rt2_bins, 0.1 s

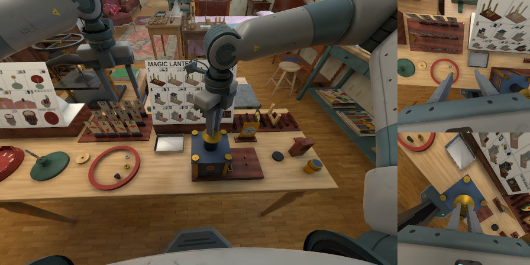R 456 -79 249, 0 0 -100, 67 -74 0, 19. L 584 219 312, 0 0 -100, 18 -98 0, 68. Base. Camera 133 -5 621, 65 -5 -76, -8 -100 0

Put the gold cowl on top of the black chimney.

0 128 128 128 128 128 128 192 128 128 128 128 128 128 120 128 128 128
